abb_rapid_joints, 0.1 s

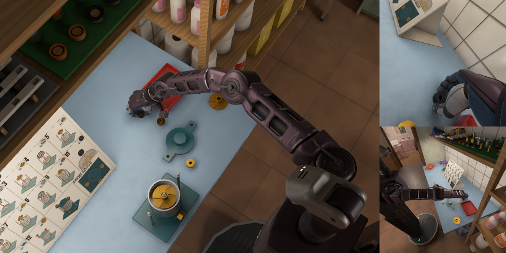R joints 87 19 -138 49 -26 19 140, 654 -136 13, 0 0 -100, 83 56 0, 24, tips 12 20 104, 20 56 105, 5 56 105, -9 36 47, -18 35 42. Torso joints 684. Base. Camera 160 277 1305, 24 -33 -91, -81 -59 1
MoveAbsJ [86.7,19.4,-138.2,48.6,-25.9,19.2,140.1], vmax, fine, tool0;
g_MoveTo 23.5;
Set_thumb [12.2,19.6,104.4];
Set_index [19.9,55.6,105.2];
Set_middle [5.1,56.0,105.5];
Set_ring [-8.7,35.9,46.7];
Set_little [-18.5,34.9,42.5];
Set_torso [684.3];
Set_base [0.0,0.0,0.0];

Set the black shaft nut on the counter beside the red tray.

MoveAbsJ [91.0,20.3,-140.7,53.1,-25.9,18.6,142.5], vmax, fine, tool0;
g_MoveTo 35.5;
Set_thumb [12.4,14.5,104.4];
Set_index [19.9,62.6,105.2];
Set_middle [5.0,62.7,105.7];
Set_ring [-8.7,33.9,51.7];
Set_little [-17.5,32.9,46.5];
